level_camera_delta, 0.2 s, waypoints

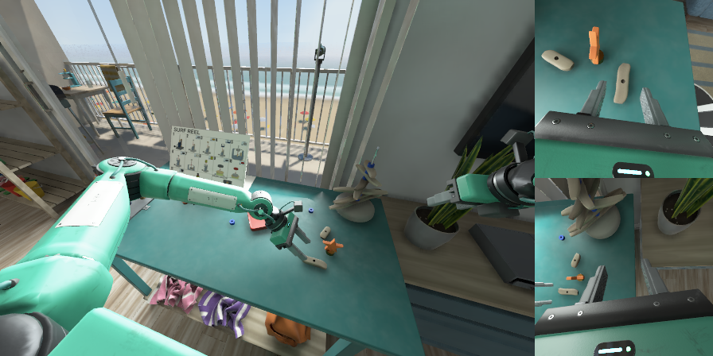R 424 307 298, 8 84 53, 99 0 -16, 52. L 116 532 317, 67 70 -26, -36 -1 -93, 52. Base. Head 17 36. Camera 600, 0 61 79, 100 1 0

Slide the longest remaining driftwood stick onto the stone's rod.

R500500500500500500500 L505504498500500500500 B500500500
